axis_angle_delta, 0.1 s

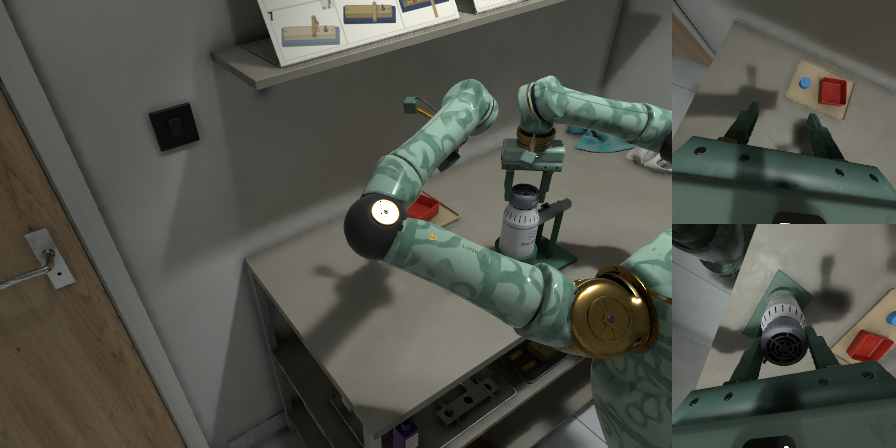R 482 117 224, 1 -1 -100, 42 91 0, 56. L 531 346 297, 50 29 -82, 50 -87 0, 64. Base. Camera -269 629 802, 80 -11 -59, -20 -98 -8

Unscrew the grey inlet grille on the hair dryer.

right position: 0.0 0.0 -0.1; rotation: -0.03 0.01 1.00 25.4; gripper: 4.6
left position: 0.0 0.0 -0.1; rotation: 0.09 0.99 0.04 0.1
base: 0.0 0.0 0.0
